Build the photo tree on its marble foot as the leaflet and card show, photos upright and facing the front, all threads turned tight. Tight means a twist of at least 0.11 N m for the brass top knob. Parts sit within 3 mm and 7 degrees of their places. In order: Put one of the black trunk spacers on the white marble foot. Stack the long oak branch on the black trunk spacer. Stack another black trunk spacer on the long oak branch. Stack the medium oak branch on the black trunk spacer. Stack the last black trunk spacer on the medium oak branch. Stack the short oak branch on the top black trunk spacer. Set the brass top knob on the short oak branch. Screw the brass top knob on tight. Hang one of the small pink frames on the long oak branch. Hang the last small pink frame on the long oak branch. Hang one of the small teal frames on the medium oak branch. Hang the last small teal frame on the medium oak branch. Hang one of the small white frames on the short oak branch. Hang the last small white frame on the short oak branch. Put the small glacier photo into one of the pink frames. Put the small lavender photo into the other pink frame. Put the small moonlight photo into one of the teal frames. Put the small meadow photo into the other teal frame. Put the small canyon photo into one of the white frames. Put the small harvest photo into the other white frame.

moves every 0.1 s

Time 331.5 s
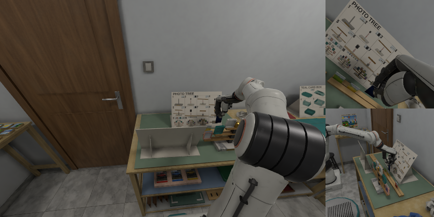C533 R600611405508600504490497599000t522556676i534574678m510573677r486558581l469559573e552541281

R471465473501498496500
R480466466501498496500
R485467461501499497500
R488472461500499498500
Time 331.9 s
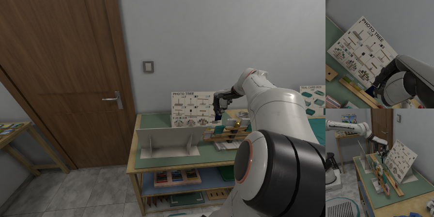C533 R591596391515599507488494599000t522556676i534574678m510573677r486560580l469560572e541538264

R490477464500499498500
R494490473
R496501482
R499506492
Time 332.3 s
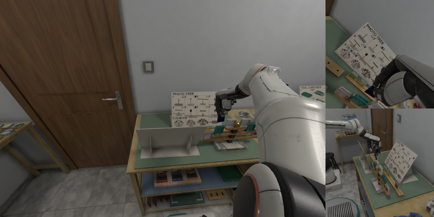C533 R588590380517598509487493599000t522556676i534574678m510573677r486560580l469560572e535538253

hold
hold
R500500500499500500500
hold
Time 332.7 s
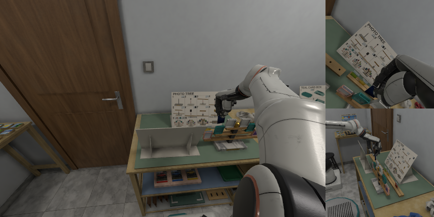C533 R588592379517598507487495599000t522556676i534574678m510573677r486560580l469560572e535538253

R500499500
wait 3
R501500500
hold
hold
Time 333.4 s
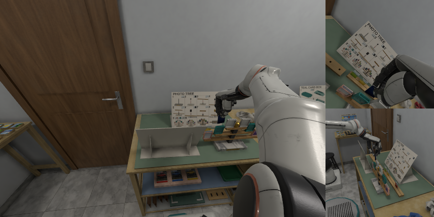C533 R588592379517598507487495599000t522556676i534574678m510573677r486560580l469560572e535538253

hold
R500500499
R500501497
R500502495500499500500
R501503495
